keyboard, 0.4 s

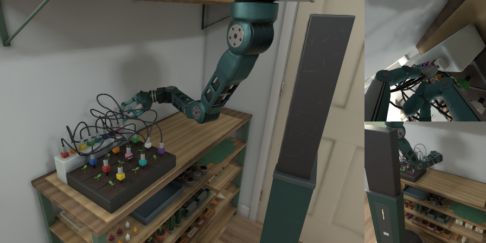R -246 462 1059, -66 54 -52, 75 47 -47, 24, tips 0 -18 148, -19 -11 99, -19 11 152. Base. Camera 1476, 1 41 91, 100 -3 0

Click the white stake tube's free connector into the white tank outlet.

> x12 thumb 0 34 -14 middle 26 -16 -15
